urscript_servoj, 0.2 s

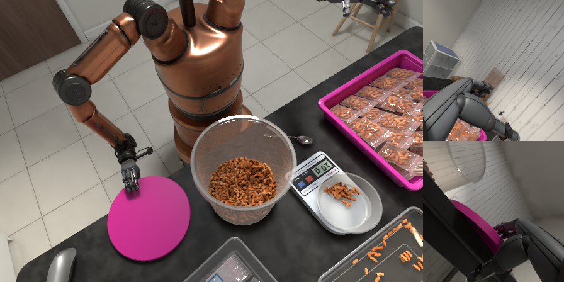R joints 80 76 13 95 -73 -94 -14, 385 -478 -6, 92 -16 -35, 34 -8 94, 81, tips 13 -11 103, 18 88 104, 4 89 105, -11 90 102. L joints -8 6 1 132 28 -55 51, 536 190 450, 91 -40 -3, -40 -91 0, 81, tips 13 10 103, 18 -89 104, 3 -89 105, -11 -90 102. Torso joints 75. Camera 834 -379 866, -45 20 -87, 54 84 -9
servoj([1.3980, 1.3242, 0.2265, 1.6558, -1.2728, -1.6450, -0.2501]) # right
rq_move(0) # right
set_thumb([0.013, -0.011, 0.103]) # right
set_index([0.018, 0.088, 0.104]) # right
set_middle([0.004, 0.089, 0.105]) # right
set_ring([-0.011, 0.090, 0.102]) # right
servoj([-0.1482, 0.1055, 0.0184, 2.3001, 0.4821, -0.9575, 0.8913]) # left
rq_move(0) # left
set_thumb([0.013, 0.010, 0.103]) # left
set_index([0.018, -0.089, 0.104]) # left
set_middle([0.003, -0.089, 0.105]) # left
set_ring([-0.011, -0.090, 0.102]) # left
set_torso([0.075])

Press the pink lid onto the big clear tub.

servoj([1.4071, 1.3876, 0.2535, 1.5940, -1.3346, -1.7599, -0.2580]) # right
set_thumb([0.013, -0.010, 0.104]) # right
set_index([0.018, 0.088, 0.105]) # right
set_middle([0.004, 0.090, 0.105]) # right
set_ring([-0.010, 0.090, 0.102]) # right
